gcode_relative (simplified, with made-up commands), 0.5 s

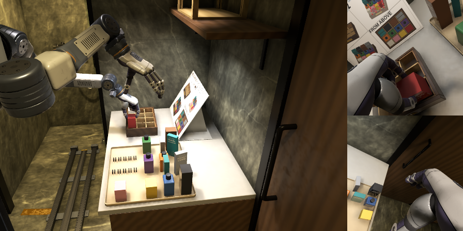R 587 91 447, 0 0 -100, 100 0 0, 96, tips 15 -12 123, 21 106 124, 4 106 125, -13 107 122, -28 104 102. L 429 533 114, -2 0 -100, -97 -25 2, 24, tips 16 -20 124, 16 -73 126, 7 -45 63, -10 -43 56, -22 -42 50. Base. Camera 743 -685 772, -6 88 -47, 100 8 1

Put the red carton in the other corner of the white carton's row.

T2 G91 G1 X0.0 Y-0.1 Z-34.6 A0.0 B0.0 C0.0 S8.3
